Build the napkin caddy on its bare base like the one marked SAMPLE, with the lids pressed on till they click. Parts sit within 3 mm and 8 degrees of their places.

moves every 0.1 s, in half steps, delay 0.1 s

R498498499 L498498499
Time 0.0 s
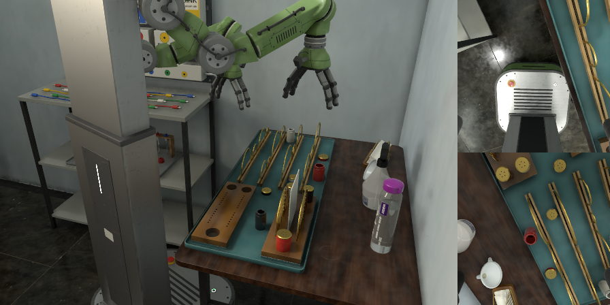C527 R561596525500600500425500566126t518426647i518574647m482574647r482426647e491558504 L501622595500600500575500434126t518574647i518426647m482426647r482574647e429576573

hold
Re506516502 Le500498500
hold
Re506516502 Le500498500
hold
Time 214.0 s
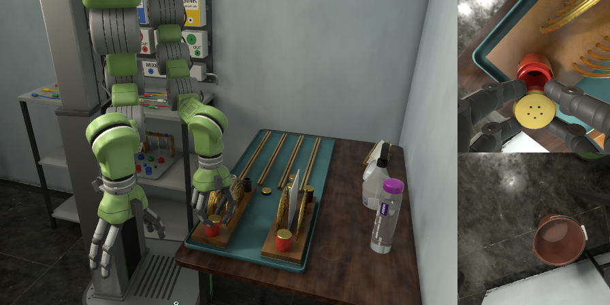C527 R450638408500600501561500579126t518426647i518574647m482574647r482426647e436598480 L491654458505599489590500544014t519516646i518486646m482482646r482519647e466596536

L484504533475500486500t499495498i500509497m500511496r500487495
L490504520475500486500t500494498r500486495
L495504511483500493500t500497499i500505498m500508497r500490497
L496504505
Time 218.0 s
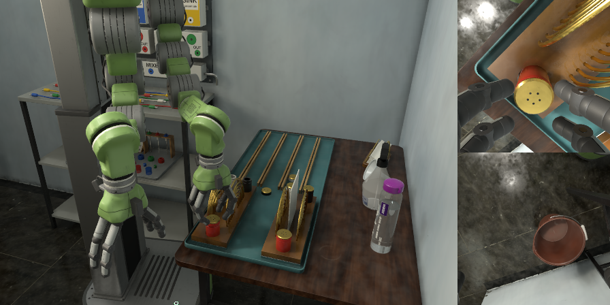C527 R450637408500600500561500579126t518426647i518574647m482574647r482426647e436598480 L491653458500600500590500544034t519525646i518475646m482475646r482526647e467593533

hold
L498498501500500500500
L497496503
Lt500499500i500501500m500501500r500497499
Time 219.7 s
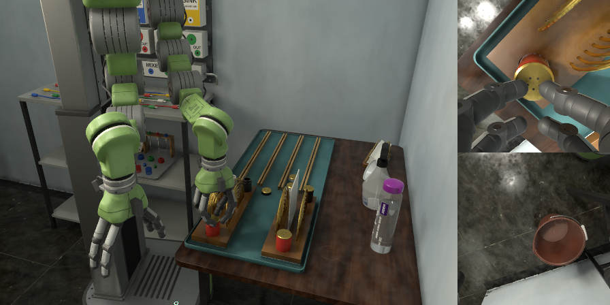C527 R450637408500600500561500579126t518426647i518574647m482574647r482426647e436598480 L493653456500600500590500544007t518511646i518488646m482487646r482512646e469589530

Lt500496500i500504500m500504500r500496500
Lt500496500i500504500m500504500r500496500
L499500502i500504500m500504500r500496500
L499506502t500499500i500502500m500502500r500499500
L499514502t500496498i500506497m500506497r500494497
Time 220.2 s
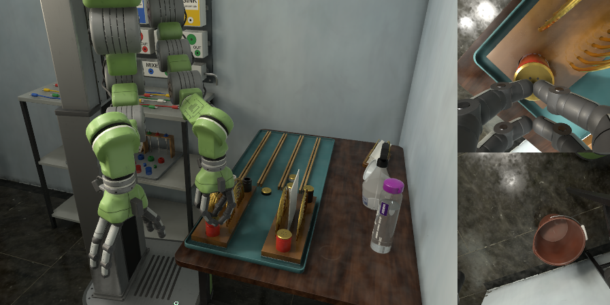C527 R450637408500600500561500579126t518426647i518574647m482574647r482426647e436598480 L493653456500600500590500544000t518506646i518492647m482492647r482507647e469589530

L497518503m500506498r500494498
L496526505t500492497i500511495m500511495r500489495
L498532506t500488495i500518492m500517491r500482491
L498536506t500487494i500520491m500519490r500481490
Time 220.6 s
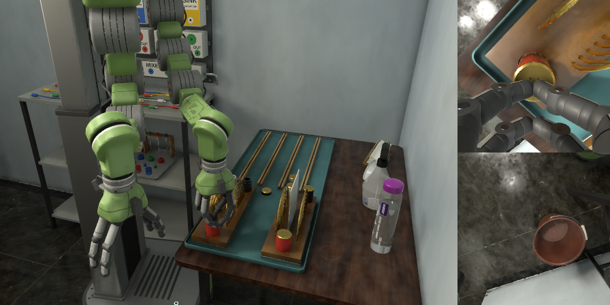C527 R450637408500600500561500579126t518426647i518574647m482574647r482426647e436598480 L493654456500600500590500544000t519505645i518493645m482493646r482506646e469589529

L496538507
Li500519491
hold
hold
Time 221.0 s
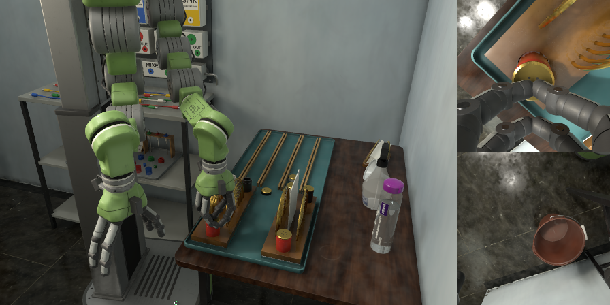C527 R450637409500600500561500579126t518426647i518574647m482574647r482426647e436598480 L493655455500600500590500544000t519504645i518494645m482494646r482505646e469587528

L497516510
L497496510t499494498i500512495m500511494r500489494
L496484505t500508501i500496500m500496499r500505499
L498472506t500518501i500484501m500484501r500517501
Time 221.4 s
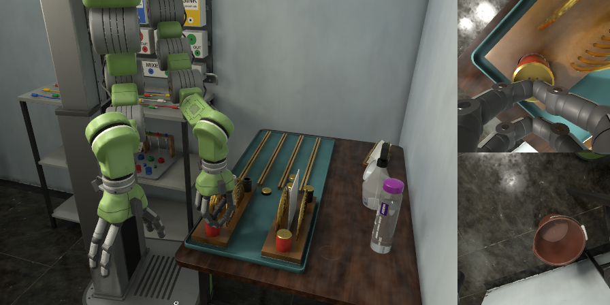C527 R450638408500600501561500579126t518426647i518574647m482574647r482426647e436598480 L493654456500600501590500544000t518505645i518494645m482494646r482505646e469588529

R498494506498500499500 L501458511498496499500t500518501i500482501m500483501r500519501
L509446517498490499500r500515501
L527444537500484500500
L543450559502482501500m500497500
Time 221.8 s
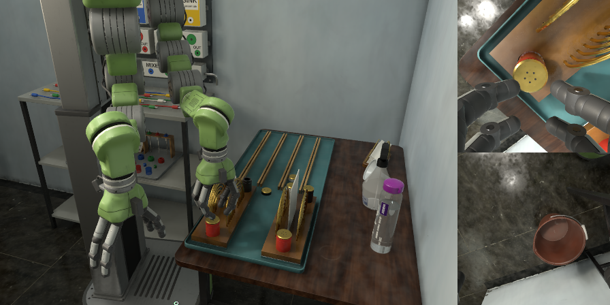C527 R450637408500600500561500579126t518426647i518574647m482574647r482426647e436598481 L494646457500600499588500547028t518523647i518478646m482479647r482521647e469589531

L555466575502480501500
L563482583502480501500
L564496586502480501500
L564506586502480501500
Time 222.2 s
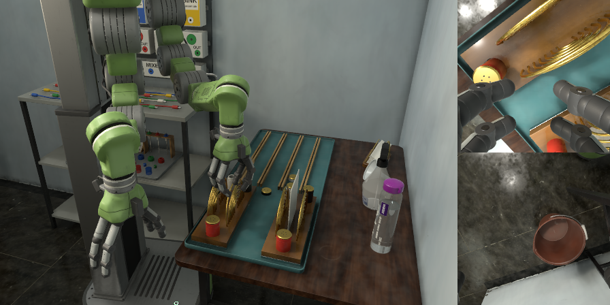C527 R450637408500600500561500579126t518426647i518574647m482574647r482426647e436598480 L505638472500600499580500560032t518524647i518476646m482476647r482524646e473592541

L564512586502480501500
L565516584502480501500
L565520584500480500500
L563524583501480498500
